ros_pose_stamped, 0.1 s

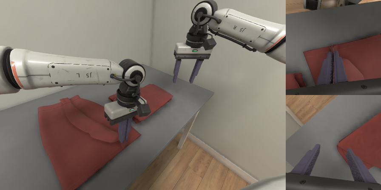R 504 -368 937, 12 -6 -99, 40 92 -1, 70. L 378 -33 814, -8 21 -97, -34 91 23, 4. Base. Head -20 37. Camera 152 -30 1183, 75 -27 -60, -34 -94 0
right_pose: {position: {x: 0.5039, y: -0.3684, z: 0.9369}, orientation: {x: 0.203, y: 0.977, z: -0.020, w: 0.065}}
right_gripper: {position: 0.0696}
left_pose: {position: {x: 0.3779, y: -0.0326, z: 0.8137}, orientation: {x: 0.179, y: -0.977, z: -0.112, w: 0.022}}
left_gripper: {position: 0.0040}
base: {forward: 0.0000, left: 0.0000, turn_left: 0.000}
head: {pan: -0.350, tilt: 0.650}

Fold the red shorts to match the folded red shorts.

right_pose: {position: {x: 0.5039, y: -0.3685, z: 0.9369}, orientation: {x: 0.203, y: 0.977, z: -0.020, w: 0.065}}
left_pose: {position: {x: 0.3789, y: -0.0344, z: 0.8129}, orientation: {x: 0.179, y: -0.981, z: -0.078, w: 0.017}}
left_gripper: {position: 0.0440}
head: {pan: -0.348, tilt: 0.649}
